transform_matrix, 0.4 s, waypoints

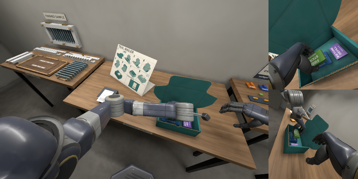R 482 -321 191, 19 38 -91, 41 81 42, 69, tips 15 4 124, 21 89 125, 4 89 125, -12 90 122, -28 91 108. L 489 -94 75, 0 0 -100, -100 -6 0, 43, tips 16 -16 124, 21 -74 125, 4 -74 125, -13 -73 122, -28 -71 109. Base. Head 20 46. Camera 110 25 627, 65 24 -72, 34 -94 0
right matrix: -0.893 0.407 0.191 0.482 0.450 0.810 0.376 -0.321 -0.002 0.422 -0.907 0.191; gripper: 0.069; thumb: 0.015 0.004 0.124; index: 0.021 0.089 0.125; middle: 0.004 0.089 0.125; ring: -0.012 0.090 0.122; little: -0.028 0.091 0.108
left matrix: 0.059 -0.998 -0.001 0.489 -0.998 -0.059 0.004 -0.094 -0.004 0.001 -1.000 0.075; gripper: 0.043; thumb: 0.016 -0.016 0.124; index: 0.021 -0.074 0.125; middle: 0.004 -0.074 0.125; ring: -0.013 -0.073 0.122; little: -0.028 -0.071 0.109
base: 0.000 0.000 0.000
head: 0.347 0.800

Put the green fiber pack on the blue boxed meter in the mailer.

right matrix: -0.893 0.407 0.192 0.482 0.450 0.810 0.376 -0.321 -0.002 0.422 -0.907 0.191; gripper: 0.070; little: -0.028 0.092 0.109
left matrix: 0.060 -0.998 0.001 0.490 -0.998 -0.060 0.003 -0.093 -0.002 -0.001 -1.000 0.048; gripper: 0.029; thumb: 0.015 -0.028 0.122; index: 0.021 -0.068 0.124; middle: 0.004 -0.071 0.125; ring: -0.013 -0.071 0.121
head: 0.346 0.800
